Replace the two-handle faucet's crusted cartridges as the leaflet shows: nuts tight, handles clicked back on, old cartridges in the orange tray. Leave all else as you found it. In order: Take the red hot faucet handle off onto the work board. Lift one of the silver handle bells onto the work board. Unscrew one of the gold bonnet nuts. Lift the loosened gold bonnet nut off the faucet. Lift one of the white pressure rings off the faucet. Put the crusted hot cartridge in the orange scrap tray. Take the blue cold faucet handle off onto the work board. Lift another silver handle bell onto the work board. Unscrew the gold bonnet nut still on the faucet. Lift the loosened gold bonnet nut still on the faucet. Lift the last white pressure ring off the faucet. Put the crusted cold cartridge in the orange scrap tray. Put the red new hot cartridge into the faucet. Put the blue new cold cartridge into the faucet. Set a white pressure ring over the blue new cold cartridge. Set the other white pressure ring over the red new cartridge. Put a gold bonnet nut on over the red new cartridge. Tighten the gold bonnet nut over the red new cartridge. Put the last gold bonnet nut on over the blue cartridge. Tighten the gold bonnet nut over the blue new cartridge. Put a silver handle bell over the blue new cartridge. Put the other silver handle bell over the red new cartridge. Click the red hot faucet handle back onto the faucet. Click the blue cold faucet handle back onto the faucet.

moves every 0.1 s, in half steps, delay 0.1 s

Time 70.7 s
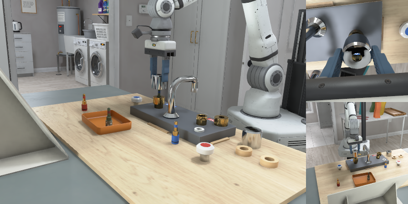C514 R504540493500600500441500580050e583450531

R435510532
R421530537
R417546540500500502500
R419552538
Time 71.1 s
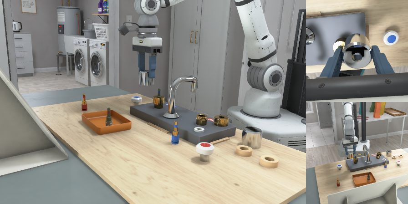C514 R491541500501600500441500580050e574453531

R426558536
R432566533
R446572526
R463572518
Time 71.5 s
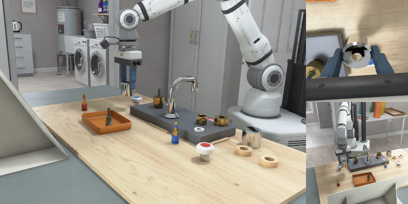C514 R475553508500600500441500580050e559462531

R481556510
R493538503
R500518500
hold
